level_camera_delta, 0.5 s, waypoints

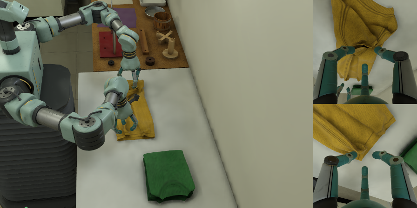R -66 1123 963, 14 99 -1, 28 -5 -96, 43, tips 0 -30 147, 25 15 147, -26 15 146. L -52 1111 1250, 7 99 -12, 60 5 80, 54, tips 0 35 147, 31 -18 146, -30 -18 147. Base. Camera 1995, 5 71 70, 100 -6 0

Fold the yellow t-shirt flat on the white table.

R484533526497457486499t500501500i500500500m500500500 L485539511486476494499t500500500i500500500m500500500 B500500500
